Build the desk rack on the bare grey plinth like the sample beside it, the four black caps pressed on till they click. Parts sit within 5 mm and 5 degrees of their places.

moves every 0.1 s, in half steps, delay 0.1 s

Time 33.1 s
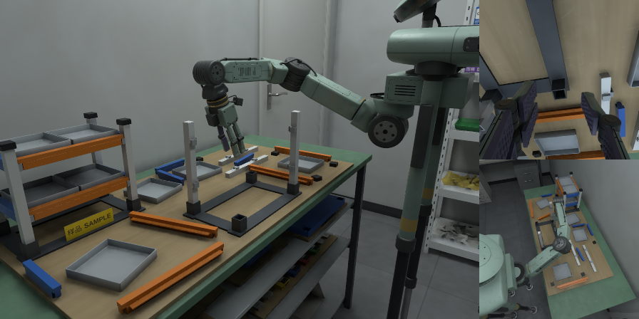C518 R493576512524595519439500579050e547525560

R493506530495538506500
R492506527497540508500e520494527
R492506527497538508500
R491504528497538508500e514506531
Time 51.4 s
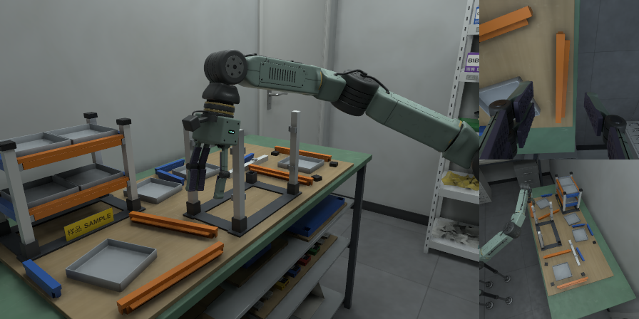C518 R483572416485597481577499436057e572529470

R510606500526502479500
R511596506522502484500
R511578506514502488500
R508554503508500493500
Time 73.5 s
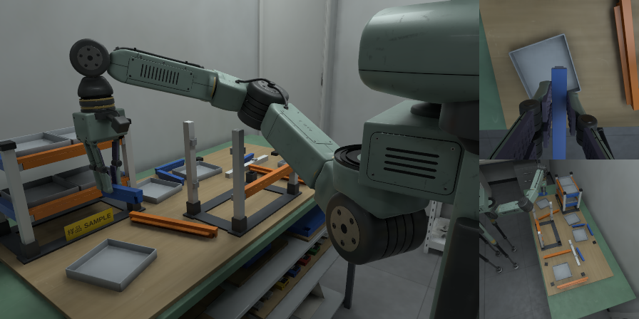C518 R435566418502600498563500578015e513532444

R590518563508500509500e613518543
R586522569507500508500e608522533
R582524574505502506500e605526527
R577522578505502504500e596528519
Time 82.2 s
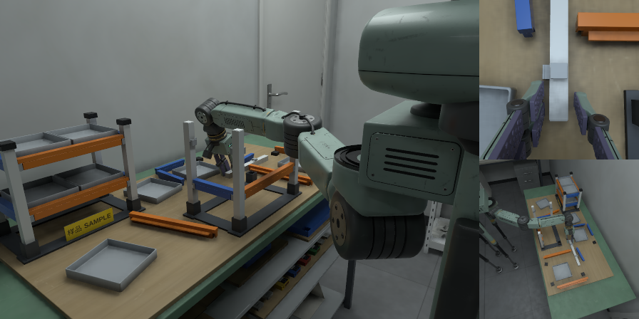C518 R490606541524592531580499440033e539554458

R500500500502500501476
hold
hold
hold
hold
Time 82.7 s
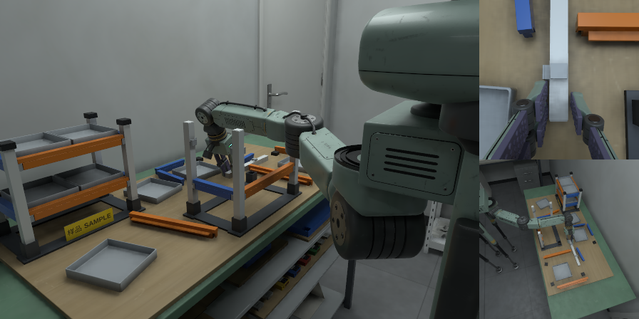C518 R490606541523592532580500440022e539554458

hold
hold
hold
R500476500
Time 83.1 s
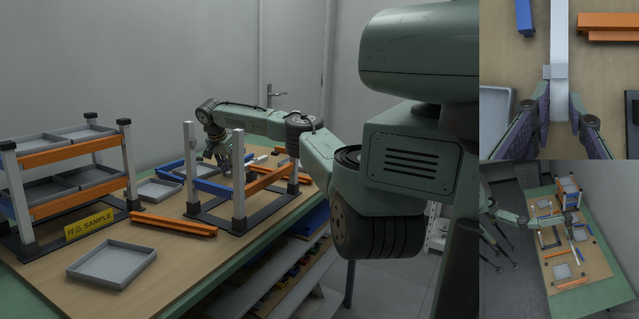C518 R490606541523592532580500440020e539554458

R500452500
R501434498499494502500
R504434495497484500500e511464496
R508440493496472502500e531464498
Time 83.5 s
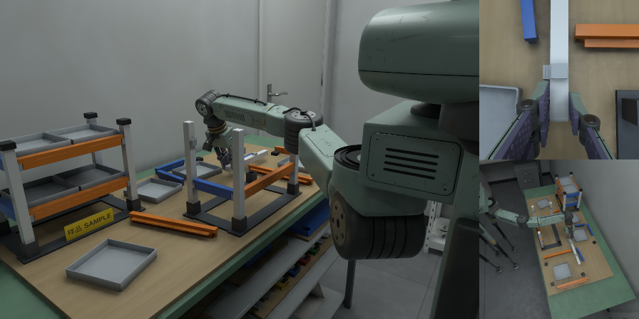C518 R490598541522592531581500442020e539550457

R510452493496466502500e544472498
R512464491493462502500e547482498
R512468491493460502500e544486498
R512472491493460502500e538490499
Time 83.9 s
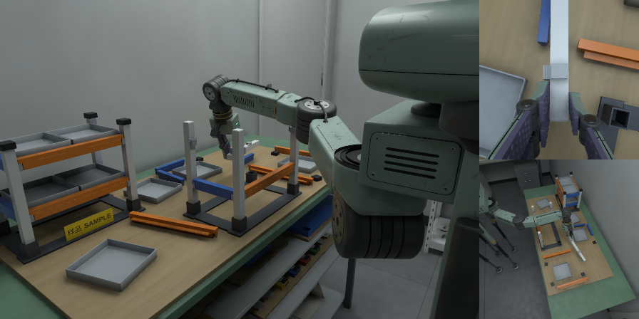C518 R492588540513594532592500462020e547544457

R512474491493462502500e530492500
R510478490493462500500e524494498
R510480490493460500500e520494500
R512480491493460500500e518494499
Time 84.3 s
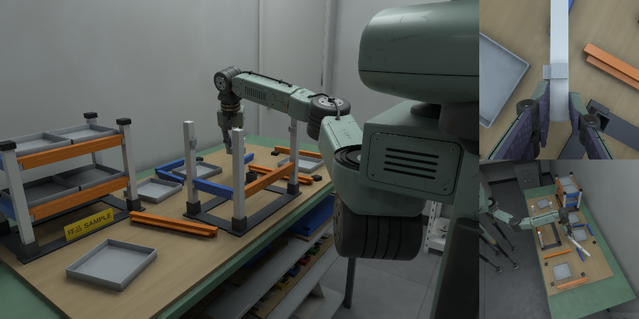C518 R494582538503596529599500490020e554543456

R512480491493462500500e513494500
R512482491491462498500e511498496
R513482490491460498500e506496499
R514484491492462497500e504496498
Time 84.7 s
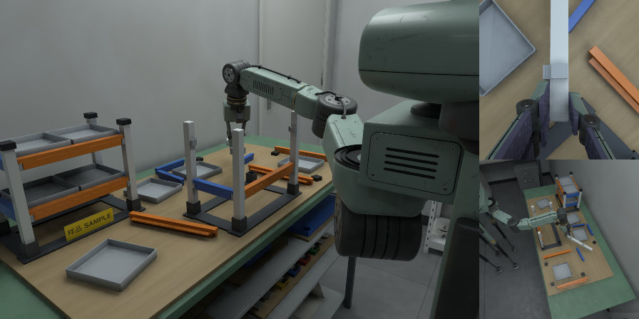C518 R497578535495597522598500522020e557542456

R513482492494462498500e500496500
R512482491492462497500e494494498
R512482491494460495500e487490500
R512484491495460494500e488492499
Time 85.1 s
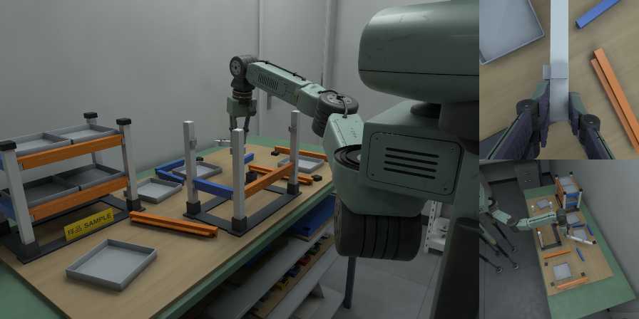C518 R499575533492599514588500548020e556541456

R512484491495460494500e486494499
R512484491494462495500e484490498
R512482491495460494500
R513484492495462494500
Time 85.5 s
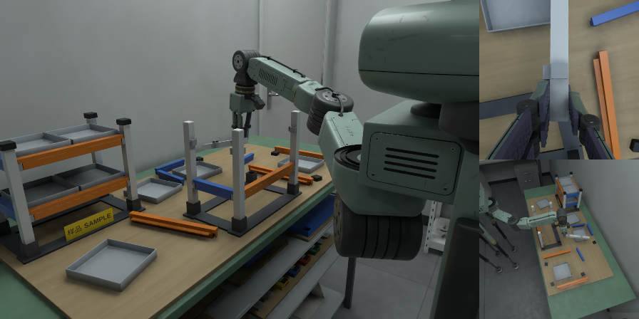C518 R501572532493599508573500568020e553539455

R513484492493460492500
R513484492494460491500
R512482494497460490500
R514482495497462490500
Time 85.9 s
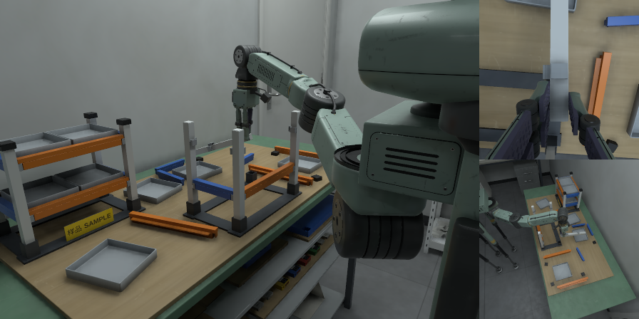C518 R504569530497600501551500586020e548538455

R514484495497462490500
R515484494497462490500
R514482495498462489500
R514480495498462489500
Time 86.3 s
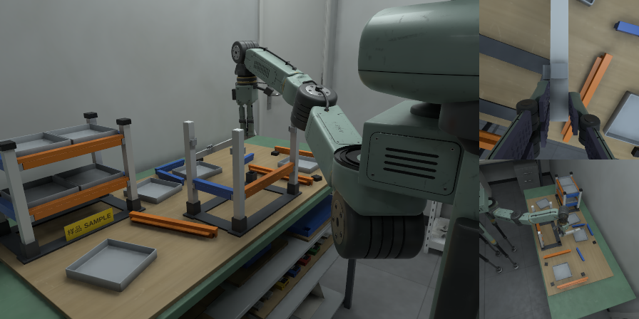C518 R507566529504600499525500597020e543536454

R512480497500462487500
R514480498500462487500
R516478499501462486500
R516476499501462486500
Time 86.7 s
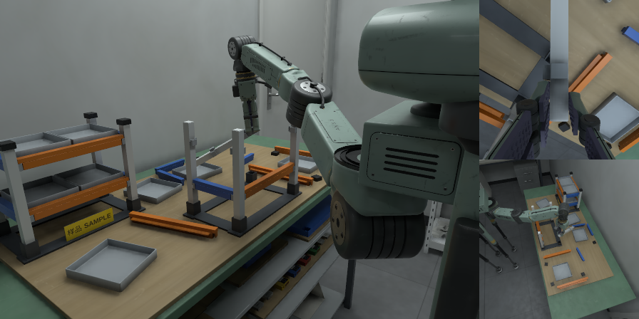C518 R510562528513599501498500600020e540533453

R516474499504464485500e512478494
R514472501505464484500e518478493
R516470502506464482500e519478494
R514468505506466482500e518480493
